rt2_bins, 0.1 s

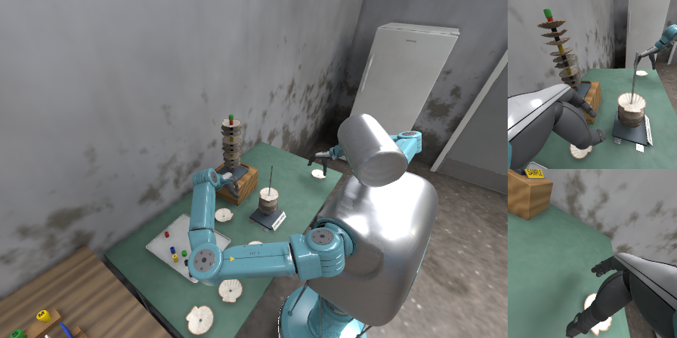R 430 -453 103, 3 14 -99, 98 -21 0, 96, tips 15 -12 123, 24 105 125, 7 106 126. L 515 127 252, -34 -36 -87, -73 68 0, 17, tips 15 -24 124, 15 -70 126, 6 -43 74. Base. Camera 5 625 930, 51 -60 -61, -74 -67 4

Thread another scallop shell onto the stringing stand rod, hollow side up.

0 127 118 126 126 127 121 0 128 128 128 128 128 128 128 128 128 127 143 119 128 128 136 207 128 128 128 128 128 128 128 128 128 128 128 128
